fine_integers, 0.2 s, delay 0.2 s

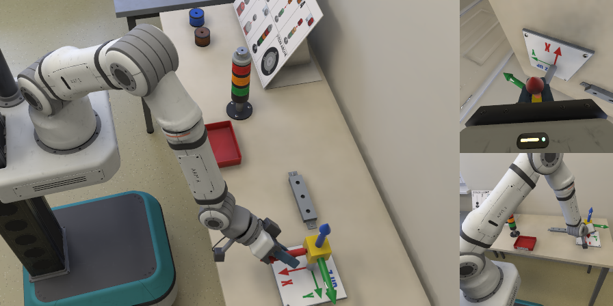R 504 -454 98, 67 -41 -62, 3 85 -53, 16. Camera 223 -891 1184, 17 56 -81, 96 -26 2
50445,-45384,9760,-2195,23190,-6803,1581

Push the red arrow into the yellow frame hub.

51099,-45434,9761,-2192,23189,-6796,1
